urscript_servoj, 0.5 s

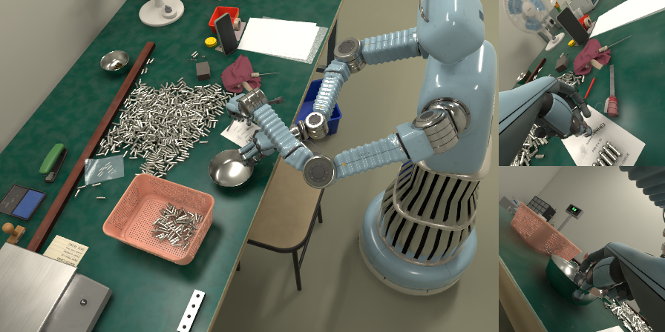R joints 81 17 -81 86 -12 -53 92, 619 251 804, 41 27 -87, 73 48 49, 6, tips 17 74 125, 25 95 126, 7 97 125, -10 65 58, -23 63 51. L joints 67 39 -29 76 63 -72 -9, 695 90 814, -13 12 -98, -73 66 17, 17, tips 16 -72 126, 26 -106 128, 7 -106 127, -10 -63 72, -21 -61 62. Torso joints 252. Camera 213 1018 1996, 28 -51 -81, -93 -35 -10
servoj([1.4168, 0.2885, -1.4168, 1.5056, -0.2052, -0.9270, 1.6113]) # right
rq_move(242) # right
set_thumb([0.017, 0.074, 0.125]) # right
set_index([0.025, 0.095, 0.126]) # right
set_middle([0.007, 0.097, 0.125]) # right
set_ring([-0.010, 0.065, 0.058]) # right
set_little([-0.023, 0.063, 0.051]) # right
servoj([1.1665, 0.6856, -0.4988, 1.3281, 1.1031, -1.2585, -0.1600]) # left
rq_move(214) # left
set_thumb([0.016, -0.072, 0.126]) # left
set_index([0.026, -0.106, 0.128]) # left
set_middle([0.007, -0.106, 0.127]) # left
set_ring([-0.010, -0.063, 0.072]) # left
set_little([-0.021, -0.061, 0.062]) # left
set_torso([0.252])

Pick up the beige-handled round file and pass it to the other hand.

servoj([1.4195, 0.3014, -1.4130, 1.5292, -0.1963, -0.9370, 1.6037]) # right
rq_move(175) # right
set_thumb([0.016, 0.063, 0.127]) # right
set_index([0.025, 0.115, 0.127]) # right
set_middle([0.007, 0.115, 0.126]) # right
set_ring([-0.009, 0.063, 0.067]) # right
set_little([-0.020, 0.061, 0.059]) # right
servoj([1.2223, 0.7628, -0.3631, 1.2718, 1.2687, -1.3603, -0.1527]) # left
set_ring([-0.010, -0.063, 0.071]) # left
set_little([-0.020, -0.061, 0.062]) # left
